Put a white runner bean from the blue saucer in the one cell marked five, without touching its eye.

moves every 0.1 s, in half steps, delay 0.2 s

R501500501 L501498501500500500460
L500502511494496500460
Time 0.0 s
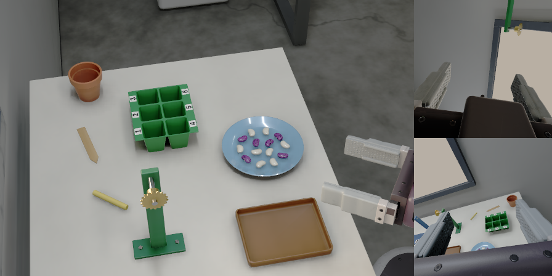C547 R539630497408529472476516596094e620552501 L541674398410508542457488410094e592606347

L499508525487492498460
L499516545472492497482
L497526566452496493500
L496532573438516493500
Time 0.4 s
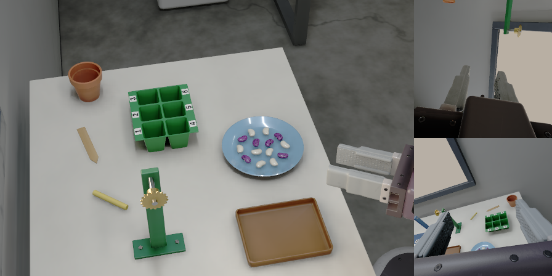C547 R539630497408529472476516596094e620552501 L541676403408513537461479411035e592608350

L494532566434544494500
L493528556432562496500
L492526549434566500500
R501498501 L492524547435566507500
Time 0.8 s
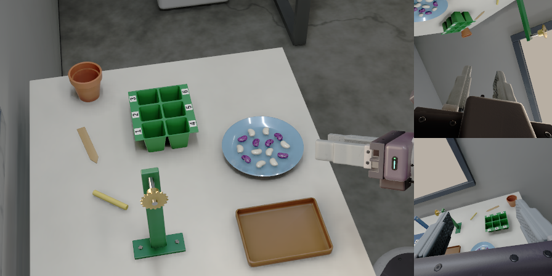C547 R539631497408529472476516596094e620552501 L539683417421537549439443444035e571601361

L493522545436566511500e434438605
L495522544437568516500
L493522542439568520500
L492524541439568526500
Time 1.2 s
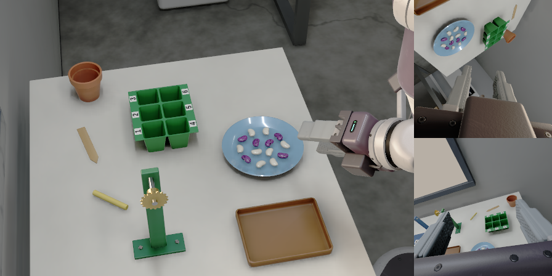C547 R539630497408529472476516596094e620552501 L537689426445559559433426511035e554588382

L492524541441568528500
L495524541444566531500e497484589
L495526541445566536500e497494586
L496530542447566540500e493506585
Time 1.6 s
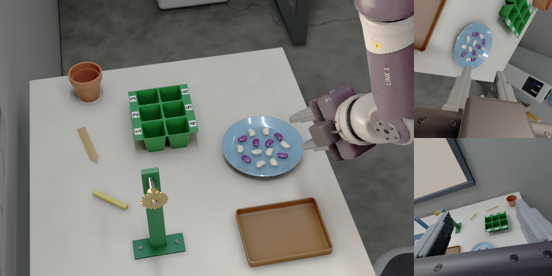C547 R539631497408529472476516596094e620552501 L534695436460575553470435570035e551583403

L498534544448566541500e493518585
L498540544451566544500
Re499500501 L498548541452564546500e510548582
L498552535460554542500
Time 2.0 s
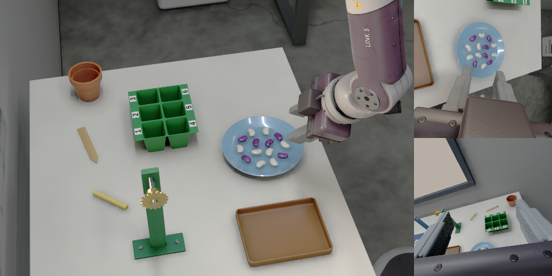C547 R539631497408529472476516596094e621552500 L533703445460581542528467590035e551587422

L495556530470540535500
L497550520483524522500
L498538510493510510500
L499522501
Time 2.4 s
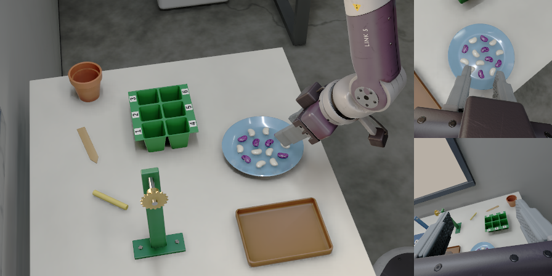C547 R539631497408529472476516596094e621552501 L532715452452580537560499580035e553600434

hold
L501500499
hold
hold
hold
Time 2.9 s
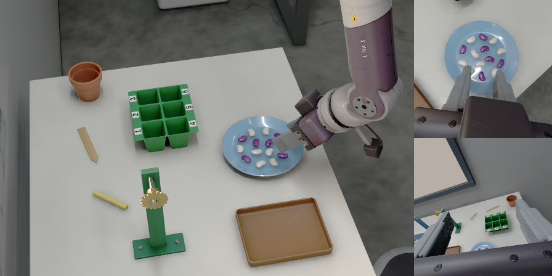C547 R539631497408529472476516596094e621552501 L532718453452580536561500579035e553603435

hold
L503496497
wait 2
L500500500500500500488
L496504501500502500500
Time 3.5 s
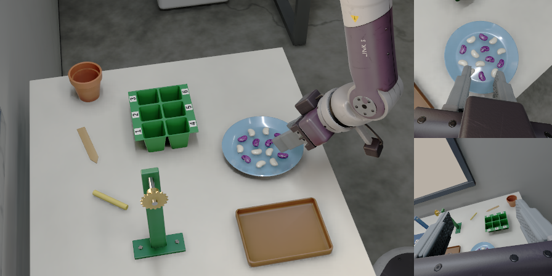C547 R539631497408529472476516596094e621552501 L532718453452580536561500579035e553603435

L490508504
L481514510500506500500
L479522512500508500500
L480526511500508500500
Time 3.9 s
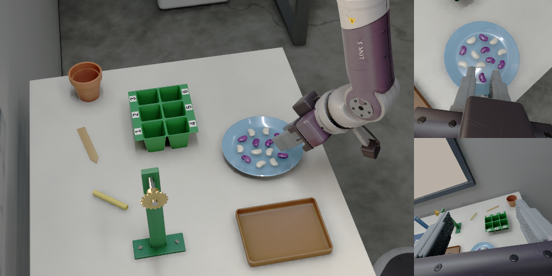C547 R539630497408529472476516596094e621552501 L530719453452580537562500579023e551605434

L483526511500506500500
L490522510501504499500
L493518507
L494514506
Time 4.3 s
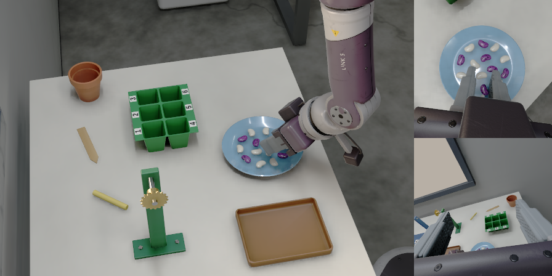C547 R539631497408529472476516596094e621552501 L525726456455580540566500575023e549611434

L496512504
L498508504
L498504504
hold
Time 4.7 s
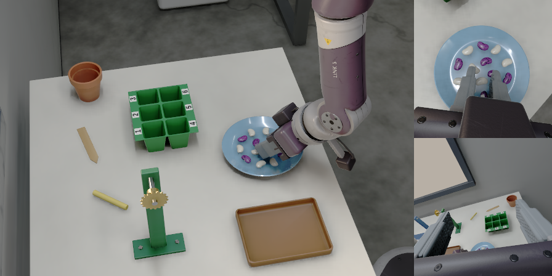C547 R539630497408529472476516596094e621552501 L524729457455580540566499575023e548614434

hold
L501498499
hold
L501498499499500501492
hold
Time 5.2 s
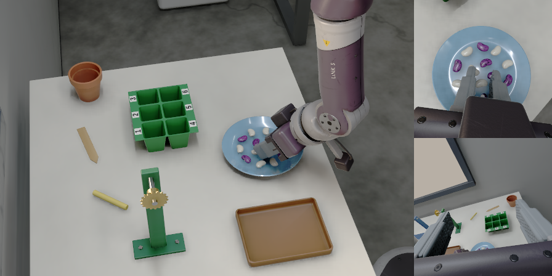C547 R539630497408529472476516596094e621552501 L523730458455580540566499575023e548614434

L503498500500500500500
hold
hold
L500490500
L500478500
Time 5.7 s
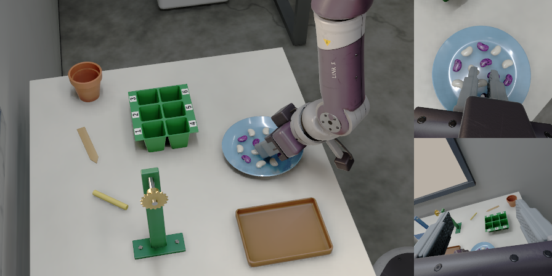C547 R539631497408529472476516596094e621552501 L523730458455580540566500575018e548614435

L497464500
L491452503
L476444509501496501500
L459442518503494503500
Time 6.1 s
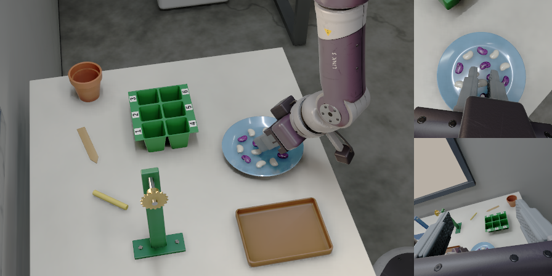C547 R539631497408529472476516596094e621552501 L522722458455580540566500575018e548607434

L440452524504492504500
L426466527501492504500
L419480531501492504500
L417490532504492504500
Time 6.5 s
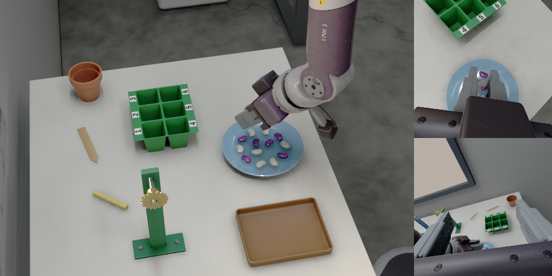C547 R539631497408529472476516596094e621552501 L510712463451578539562500578018e547599435

L420498529504492504500
L427502525501492504500
L440504521501494504500
L453506517503496503500
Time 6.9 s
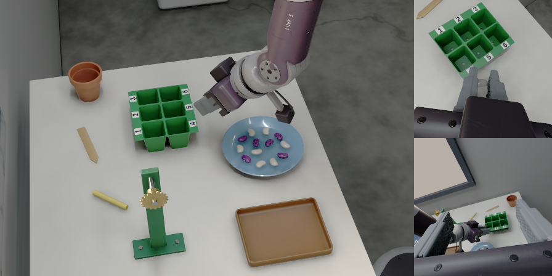C547 R539631497408529472476516596094e621552501 L492712470447576538557500582018e543602437

L467508512501496501500
L481506507
L494502503
hold
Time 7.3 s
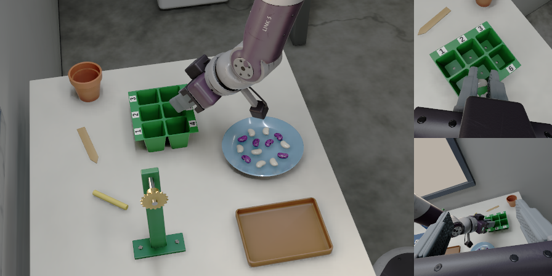C547 R539631497408529472476516596094e621552501 L484714473445575537555500583018e540607438

hold
hold
L497504506
L493510513
L490514515500500503500
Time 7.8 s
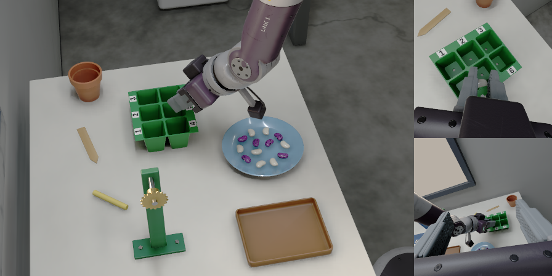C547 R539630497408529472476516596094e621552501 L483715473445575537555500583018e540608438

L488518514
L490516510
L493512507
L496508504
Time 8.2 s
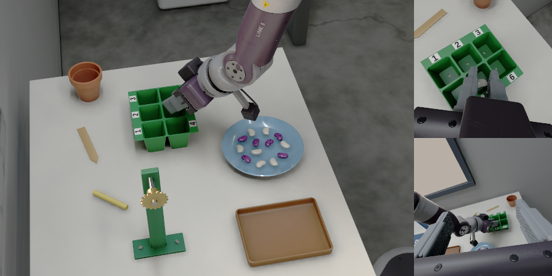C547 R539631497408529472476516596094e621552501 L481719476444574537555500583018e539613440

L497504503
hold
hold
hold
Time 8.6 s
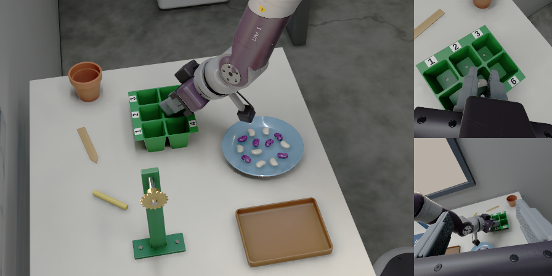C547 R539631497408529472476516596094e621552501 L480720477444574537555500583018e539615440

L501498499500502500503
hold
L503496500500500500500
L504492499
L507486496
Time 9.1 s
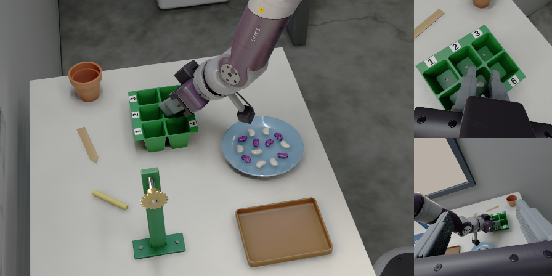C547 R539631497408529472476516596094e621552501 L480720477444574537556500583021e539615440

L509480495
L506480497
L504490499
hold
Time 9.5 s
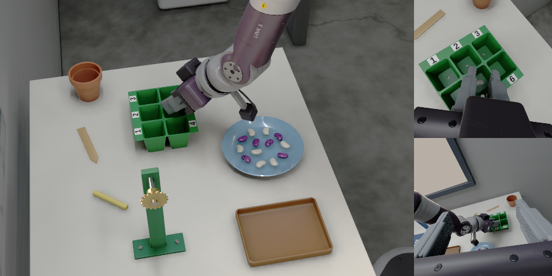C547 R539630497408529472476516596094e621552501 L481717476444574537556500583021e539611439

hold
L507484496500500500540
L513470490500500500540
L524452485500500500540
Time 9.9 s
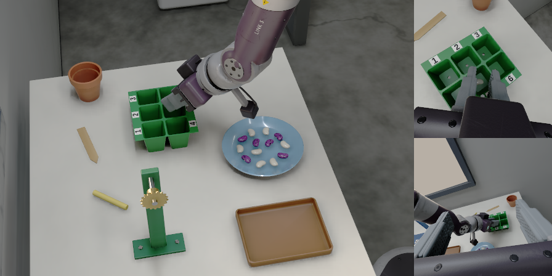C547 R539631497408529472476516596094e621552501 L481717476444574537556500583021e540610439

L536438480500500500533
L546432473
L552434467
L550444469
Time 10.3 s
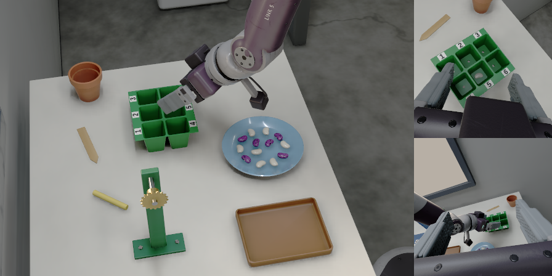C547 R539631497408529472476516596094e621552501 L487705473444574537556500583094e544596437

L544458474
L534472481
L523482486
L511490492
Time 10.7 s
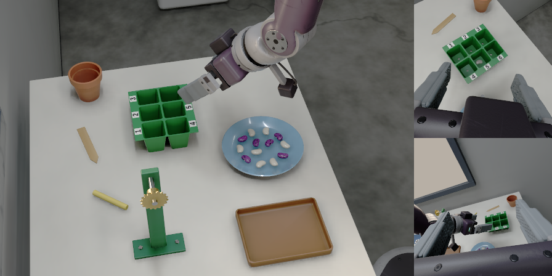C547 R539630497408529472476516596094e621552501 L497694466444574537556500583094e549585434

hold
hold
hold
hold
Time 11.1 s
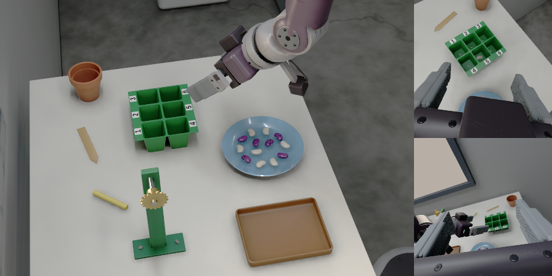C547 R539631497408529472476516596094e621552501 L499693465444574537556500583094e550584433

hold
hold
hold
hold
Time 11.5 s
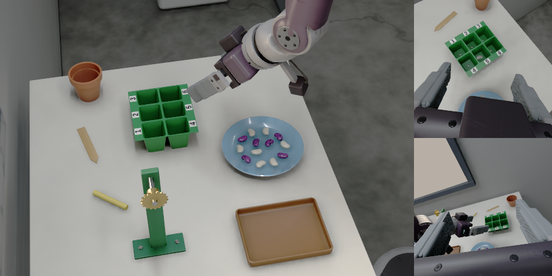C547 R539631497408529472476516596094e621552501 L499693465444574537556500583094e550584433

hold
hold
hold
hold
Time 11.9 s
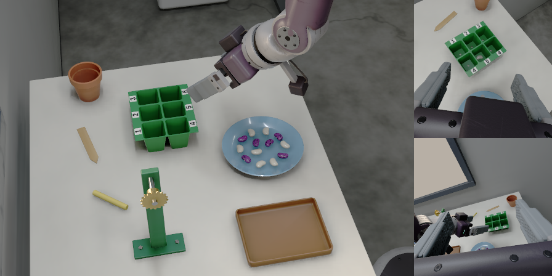C547 R539631497408529472476516596094e621552501 L499693465444574537556500583094e550584433

done
